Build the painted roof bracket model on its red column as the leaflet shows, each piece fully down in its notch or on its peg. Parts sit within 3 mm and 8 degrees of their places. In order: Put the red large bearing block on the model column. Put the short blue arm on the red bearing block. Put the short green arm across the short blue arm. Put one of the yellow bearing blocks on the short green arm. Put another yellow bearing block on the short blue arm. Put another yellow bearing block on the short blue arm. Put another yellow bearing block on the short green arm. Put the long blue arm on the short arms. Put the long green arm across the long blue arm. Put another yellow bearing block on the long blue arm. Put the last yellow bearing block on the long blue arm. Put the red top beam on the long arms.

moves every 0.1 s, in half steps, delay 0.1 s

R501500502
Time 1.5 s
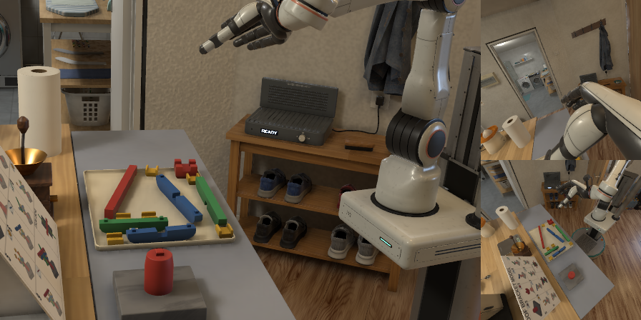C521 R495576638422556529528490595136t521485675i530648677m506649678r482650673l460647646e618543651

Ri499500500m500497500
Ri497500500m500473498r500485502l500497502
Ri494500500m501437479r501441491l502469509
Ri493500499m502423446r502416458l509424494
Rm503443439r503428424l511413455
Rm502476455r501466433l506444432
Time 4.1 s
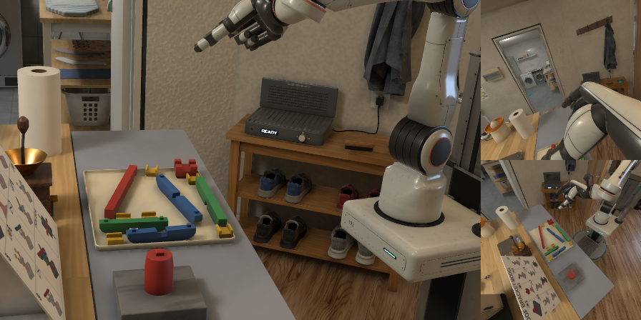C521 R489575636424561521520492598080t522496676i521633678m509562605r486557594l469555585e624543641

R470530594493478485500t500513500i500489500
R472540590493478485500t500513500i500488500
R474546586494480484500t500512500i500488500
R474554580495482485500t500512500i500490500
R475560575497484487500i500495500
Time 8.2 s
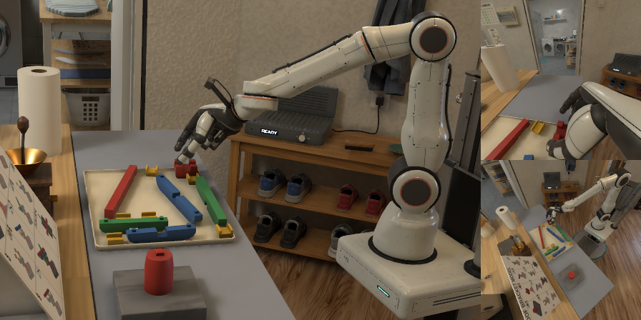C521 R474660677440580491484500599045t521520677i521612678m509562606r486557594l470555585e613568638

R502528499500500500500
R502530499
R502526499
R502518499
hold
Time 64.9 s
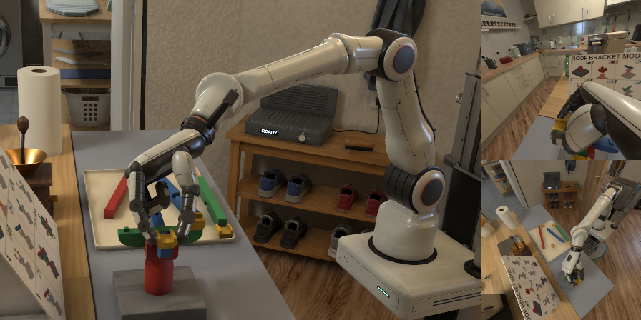C521 R479634511518575437404499472015t522541676i522592678m510564589r486560579l469559572e585576618

Rt500497500i500502500
Rt500497500i500503500
Rt500493500i500507500m500499506r500499505l501498505
R501494502m499499508l500498505
R501478502i500505500m499499508r500498511l501497508
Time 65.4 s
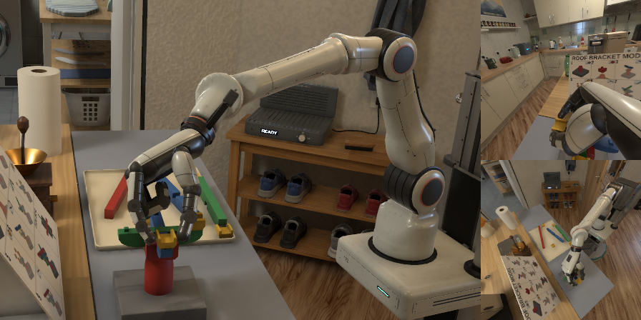C521 R479634511518575437404499472021t522537676i522596678m510563590r486559580l469559573e585576618

R502462506m499500509l500499505
R499454530t500499500m500500503r500499506l500500504
R493454556m500500503r500500503l500500502
R489470586500502500500m500500503r500500503l501500502
R489488604500504500500m500499505l501500502
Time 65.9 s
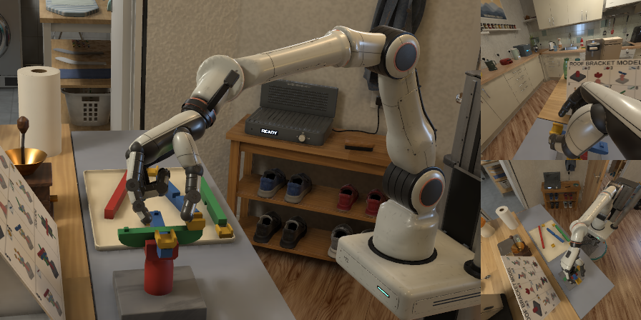C521 R478626516518575437404499472028t522533676i522601678m509562600r486557592l469557581e587575621

R489496610499504498500m500500503l501500502
R488500611499504498500m500500502l500499502
R486502612502504499500
R488504611502504499500l500499501
R489504613502504499500
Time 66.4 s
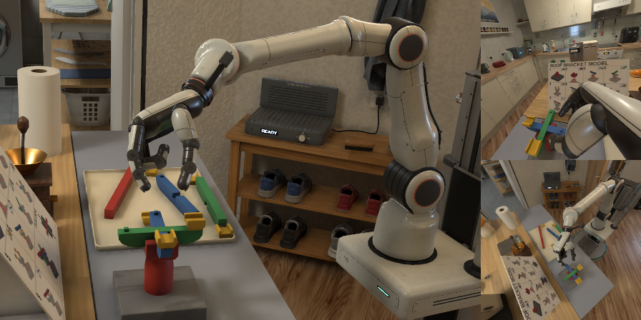C521 R474625548515575435403499477028t522532676i522601678m509562605r486557594l469555584e595571631

R489506610502504499500
R488508611502504499500
R486510612500504500500
R488510611500504500500
R489512610502504499500
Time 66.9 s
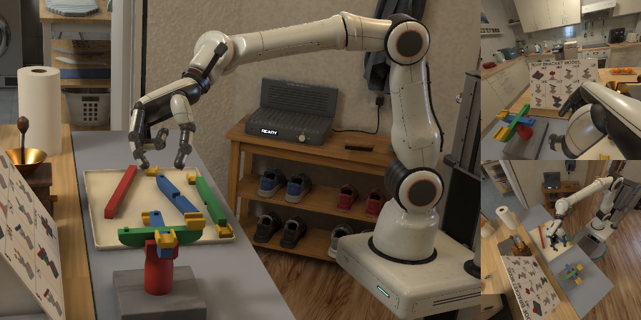C521 R470627575512575434402499481028t522532676i522601678m509562605r486557594l469555585e597570635

R489514610502506499500
R488512608502506499500
R488514608502504499500
R488516611500504500500
R488518608500504500500
